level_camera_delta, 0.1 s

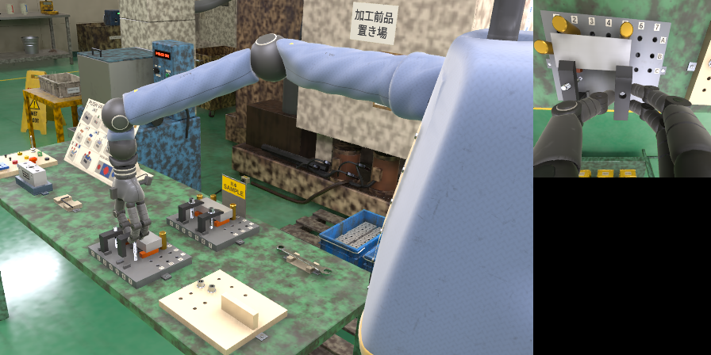R -367 728 1306, 4 100 -2, 73 -4 -69, 20, tips 0 -21 176, 15 21 178, -15 21 178. Base. Camera 825, 1 38 92, 100 -4 0

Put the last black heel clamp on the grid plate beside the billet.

R500504499500500500485t500518492i500486495m500486494 B500500500
